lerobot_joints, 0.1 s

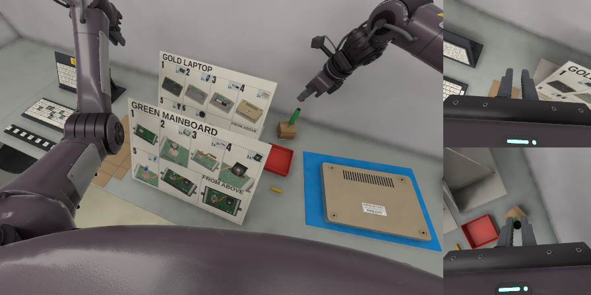R joints 94 46 -92 78 -72 9 -110, 617 -218 205, 21 28 -93, 81 -58 1, 12. L joints 59 14 0 67 47 -106 125, 693 392 314, 43 0 -90, -1 -100 0, 14. Torso joints 747. Base. Camera 126 7 643, 52 5 -85, 9 -100 0
{"right_j1.pos": 94.3, "right_j2.pos": 45.8, "right_j3.pos": -91.7, "right_j4.pos": 78.5, "right_j5.pos": -72.0, "right_j6.pos": 9.5, "right_j7.pos": -109.7, "right_grip.pos": 11, "left_j1.pos": 58.9, "left_j2.pos": 14.3, "left_j3.pos": 0.5, "left_j4.pos": 67.2, "left_j5.pos": 47.4, "left_j6.pos": -106.2, "left_j7.pos": 125.2, "left_grip.pos": 13, "t1.pos": 746.8, "forward.pos": 0.0, "left.pos": 0.0, "turn_left.pos": 0.0}

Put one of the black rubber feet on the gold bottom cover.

{"right_j1.pos": 93.0, "right_j2.pos": 53.5, "right_j3.pos": -90.1, "right_j4.pos": 86.4, "right_j5.pos": -71.3, "right_j6.pos": 6.8, "right_j7.pos": -104.6, "right_grip.pos": 0, "left_j1.pos": 59.0, "left_j2.pos": 14.2, "left_j3.pos": 0.5, "left_j4.pos": 67.1, "left_j5.pos": 47.4, "left_j6.pos": -106.0, "left_j7.pos": 125.2, "left_grip.pos": 13, "t1.pos": 746.8, "forward.pos": -0.1, "left.pos": -0.2, "turn_left.pos": 0.0}
